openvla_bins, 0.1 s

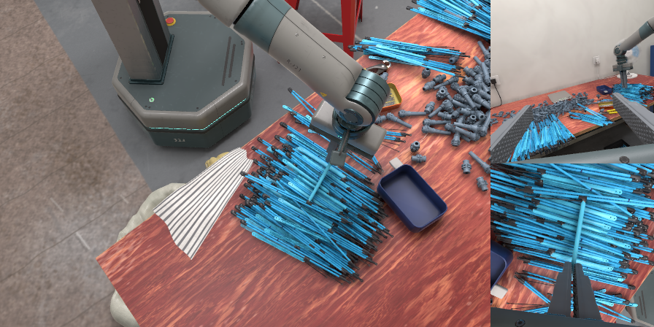R 189 -13 941, 2 35 94, -86 -47 19, 5. L 297 -820 1079, 31 87 -40, -95 31 -6, 128. Camera 913, -9 -46 -88

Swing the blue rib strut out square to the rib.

128 128 128 127 127 128 21 128 128 128 128 128 128 255
